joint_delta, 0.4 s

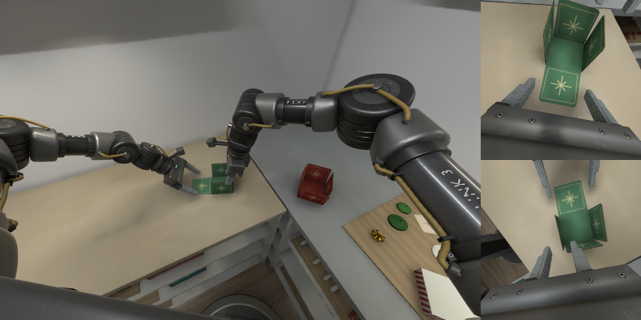R joints 97 -9 -110 72 -58 18 -106, 521 110 910, -6 25 -97, 98 21 0, 37. L joints 87 51 -123 95 -20 19 -120, 539 252 831, 14 -65 -75, -98 -21 1, 96. Torso joints 726. Base. Camera 129 12 1422, 68 10 -73, 14 -99 0

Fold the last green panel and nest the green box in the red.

R480491486480511493490485 L487496499488508502493500 B500500500
